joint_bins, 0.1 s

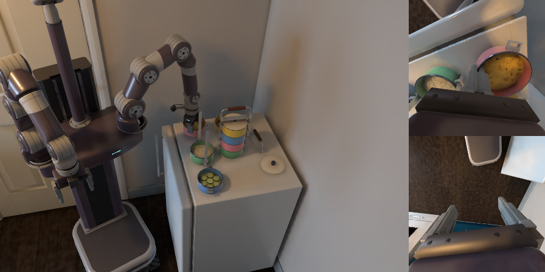R joints -11 -2 10 127 0 45 11, 321 -136 283, 0 0 -100, 0 100 0, 94. L joints 90 30 27 116 -1 8 -49, 57 491 70, 0 -1 -100, -65 76 0, 4. Torso joints 788. Base. Camera 1173 -200 1303, -59 41 -70, 54 84 4

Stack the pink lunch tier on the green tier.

128 128 128 128 128 128 128 255 132 114 122 136 127 140 114 0 128 128 128 128
